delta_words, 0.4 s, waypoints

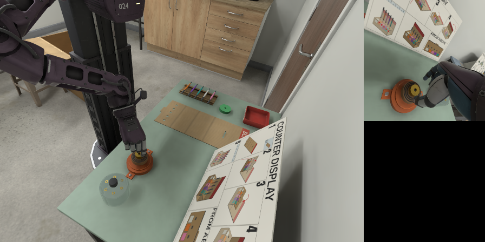R -87 505 379, 1 100 -1, 54 -1 -84, 28, tips 12 11 104, 12 68 105, 6 36 62, -9 34 55, -18 33 50. Base. Camera 598, 7 70 71, 99 -10 0

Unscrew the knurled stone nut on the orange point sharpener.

R down 17 tipaway 0 open 1t500501500i500499500m500500500r500500500l500500499 B500500500
